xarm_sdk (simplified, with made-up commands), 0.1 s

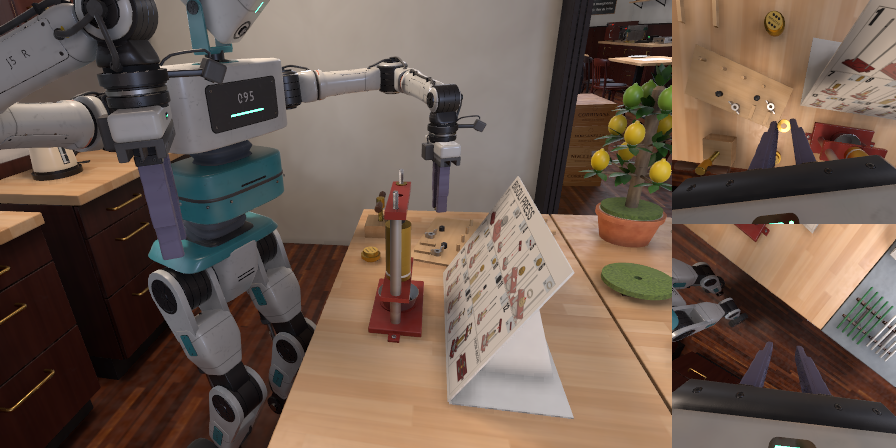R 400 -395 349, 0 0 -100, 77 -64 0, 42. L 489 280 171, 0 0 -100, 63 -77 0, 23. Base. Camera 850 -665 571, -54 74 -41, 82 56 -6
right.set_servo_cartesian([399.9, -394.9, 349.3, 179.8, -0.2, 50.1])
right.set_gripper_position(279)
left.set_servo_cartesian([489.4, 280.0, 171.3, 180.0, -0.2, 39.4])
left.set_gripper_position(151)
base.move(0.0, 0.0, 0.0)

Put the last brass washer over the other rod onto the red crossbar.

right.set_servo_cartesian([399.9, -395.1, 348.9, 179.8, -0.2, 50.1])
left.set_servo_cartesian([492.8, 238.4, 210.3, 180.0, -0.1, 35.9])
left.set_gripper_position(126)
base.move(0.3, 0.0, 0.0)
